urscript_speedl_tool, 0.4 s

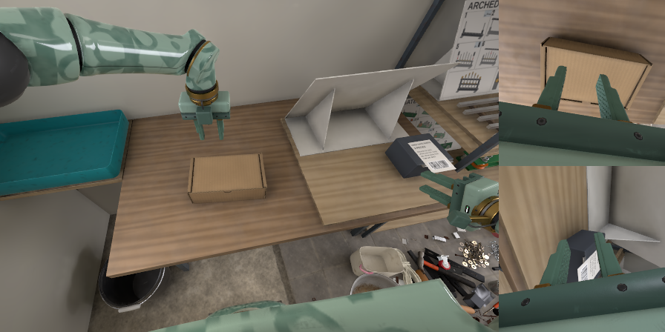R 449 462 279, -21 51 83, -26 -85 46, 33. L -102 419 404, 0 100 0, 100 0 3, 40. Base. Head -9 54. Camera 587, 0 81 58, 100 0 0

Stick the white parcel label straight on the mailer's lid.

speedl(in_tool([-0.105, -0.044, -0.020, -0.43, -0.04, 0.19]), a=5) # right
rq_move(179) # right
speedl(in_tool([0.000, 0.000, 0.000, 0.00, 0.00, 0.00]), a=5) # left
rq_move(162) # left
set_base([0.000, 0.000, 0.000])
set_head([0.00, 0.00])
